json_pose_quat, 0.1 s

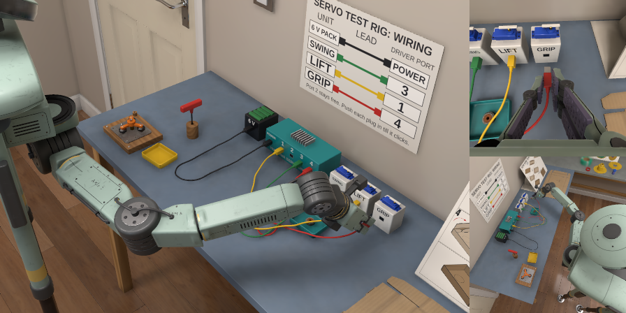R 824 -451 74, 68 12 -73, 17 -98 0, 13. Base. Camera 137 -1165 1013, 35 70 -62, 90 -44 0
{"arm": {"position": [0.824, -0.451, 0.074], "rotation": [0.033, -0.926, -0.081, -0.368], "gripper": 0.013}, "base": [0.000, 0.000, 0.000]}

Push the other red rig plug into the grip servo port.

{"arm": {"position": [0.843, -0.448, 0.057], "rotation": [0.039, -0.924, -0.106, -0.365], "gripper": 0.000}}
